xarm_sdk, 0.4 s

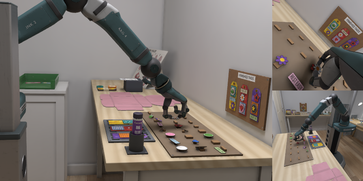R 154 -654 33, 2 -1 -100, 10 -100 1, 13, tips 18 27 106, 18 66 108, 6 44 67. Base. Camera -951 -278 343, 97 -19 -17, -18 -98 4
arm.set_servo_cartesian([154.0, -653.5, 32.6, 179.2, -0.9, 5.7])
arm.set_gripper_position(114)
arm.move_thumb(17.5, 26.9, 106.3)
arm.move_index(17.8, 65.9, 107.7)
arm.move_middle(6.5, 43.7, 66.5)
base.move(0.0, 0.0, 0.0)

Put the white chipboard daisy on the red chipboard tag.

arm.set_servo_cartesian([155.8, -560.6, 30.1, 179.8, -0.7, 7.3])
arm.set_gripper_position(87)
arm.move_thumb(17.3, 28.4, 105.1)
arm.move_index(18.3, 62.4, 106.6)
arm.move_middle(6.5, 43.7, 67.0)
base.move(0.1, 0.0, 0.0)
